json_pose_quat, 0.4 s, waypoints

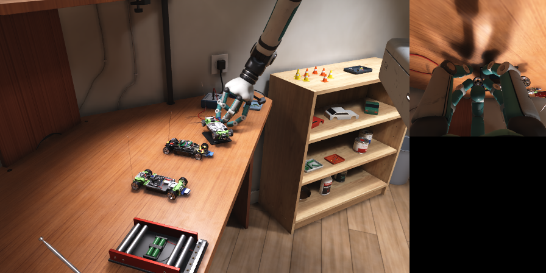R 548 -392 41, 43 34 -84, 18 88 45, 31, tips 0 -29 146, 27 -9 147, 11 17 149, 13 -17 93, -18 -4 148. Camera 295 548 475, 29 -84 -46, -95 -32 -1
{"arm": {"position": [0.548, -0.392, 0.041], "rotation": [0.199, 0.138, 0.948, 0.206], "gripper": 0.031, "thumb": [0.000, -0.029, 0.146], "index": [0.027, -0.009, 0.147], "middle": [0.011, 0.017, 0.149], "ring": [0.013, -0.017, 0.093], "little": [-0.018, -0.004, 0.148]}}

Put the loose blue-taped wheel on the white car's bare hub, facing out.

{"arm": {"gripper": 0.033, "middle": [0.013, 0.020, 0.149], "ring": [0.013, -0.016, 0.093], "little": [-0.023, -0.006, 0.148]}}
